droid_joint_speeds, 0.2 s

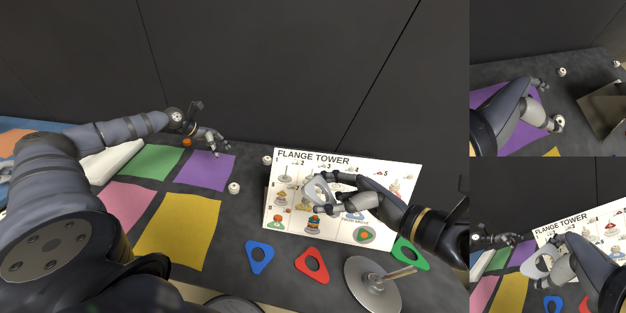R joints 43 46 -35 141 62 -63 94, 402 -21 288, -13 87 -48, 99 10 -9, 78, tips 15 -2 125, 24 96 125, 5 87 125, -10 43 56, -22 42 51. L joints 78 80 -84 97 115 -47 35, 531 337 170, -10 -74 -67, -95 -14 30, 88, tips 15 4 125, 23 -99 126, 6 -99 125, -10 -40 65, -22 -39 59. Torso joints 688. Base. Head 30 42. Camera 123 42 586, 64 37 -67, 50 -87 0

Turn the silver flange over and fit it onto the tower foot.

[-0.07, 0.47, 0.25, 0.01, 0.45, 0.08, -0.37, 0.35, 0.000, 0.000, 0.000, 0.000, 0.000, 0.000, 0.000, 0.000, 0.000, 0.000, 0.000, 0.000, 0.000, 0.000, 0.000, 0.09, -0.36, -0.06, -0.16, -0.45, 0.12, 0.04, 0.15, -0.001, -0.033, 0.004, 0.000, 0.019, 0.004, 0.000, 0.018, 0.000, -0.001, -0.001, -0.009, 0.000, 0.000, 0.000, 0.005, 0.000, 0.000, 0.00, 0.00, 0.00]
